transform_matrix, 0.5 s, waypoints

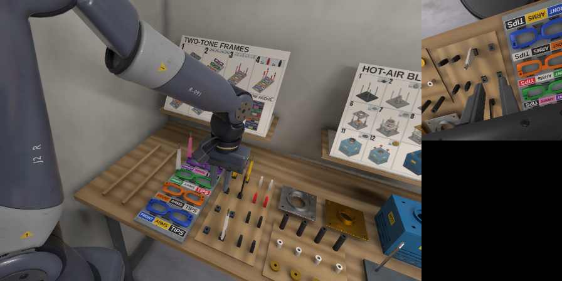R 237 -346 168, 1 0 -100, 55 83 0, 22. Camera -154 -221 568, 81 -19 -55, -18 -98 8
matrix: -0.832 0.554 0.013 0.237 0.554 0.833 -0.004 -0.346 -0.013 0.004 -1.000 0.168; gripper: 0.022

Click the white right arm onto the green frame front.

matrix: -0.832 0.554 0.006 0.189 0.554 0.832 -0.007 -0.365 -0.010 -0.003 -1.000 0.143
